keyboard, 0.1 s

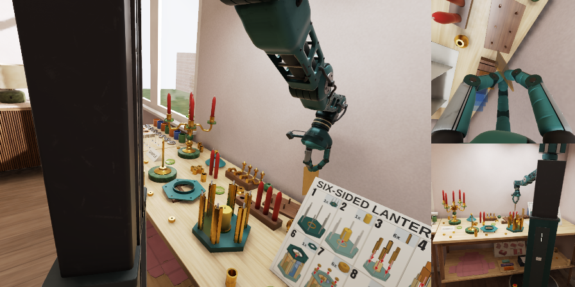R 391 323 760, 14 98 11, 79 -17 59, 0, tips 0 -7 151, 9 5 153, -6 3 151. Base. Camera 544, 3 33 95, 100 -9 0

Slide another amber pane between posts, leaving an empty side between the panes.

> a5 f1 w3 q8 z18
